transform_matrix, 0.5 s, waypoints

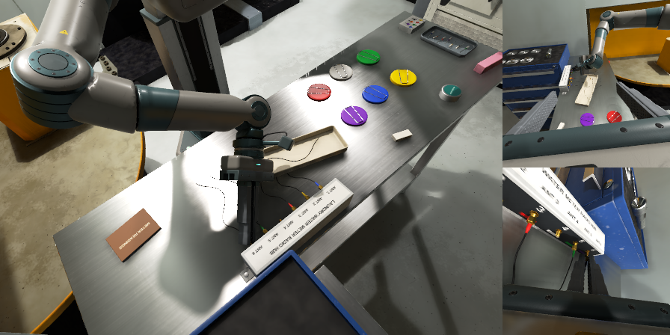R 715 -391 34, 59 -64 -49, -5 -64 77, 7. L 646 163 292, -6 -92 -38, -100 4 5, 128. Camera 901 -471 600, -46 30 -84, 67 74 -10
right matrix: 0.803 -0.048 0.594 0.715 0.433 -0.639 -0.636 -0.391 0.410 0.768 -0.492 0.034; gripper: 0.007
left matrix: 0.026 -0.998 -0.055 0.646 -0.385 0.041 -0.922 0.163 0.923 0.046 -0.383 0.292; gripper: 0.128

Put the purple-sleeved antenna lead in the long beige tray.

right matrix: 0.774 -0.059 0.630 0.657 0.130 -0.959 -0.250 -0.388 0.619 0.276 -0.735 0.125; gripper: 0.000
left matrix: 0.026 -0.998 -0.055 0.646 -0.385 0.041 -0.922 0.163 0.923 0.045 -0.383 0.292
